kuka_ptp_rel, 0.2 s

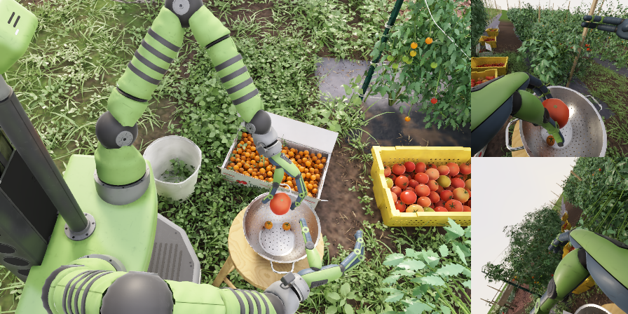R joints -5 28 -8 121 -51 -57 102, 657 -61 944, 21 98 0, 98 -21 0, 118, tips 15 -28 141, 23 110 144, 6 110 144. L joints 36 28 42 127 -39 -1 35, 559 99 778, -9 -58 -81, -99 14 1, 67, tips 15 3 145, 23 -81 144, 6 -78 144. Torso joints 268. Camera 400 -482 1824, 1 58 -82, 100 5 5

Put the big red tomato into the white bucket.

L: PTP_REL {A1 12.46, A2 2.35, A3 11.47, A4 1.00, A5 -1.35, A6 5.32, A7 -4.13}
L: GRIP(52.3)
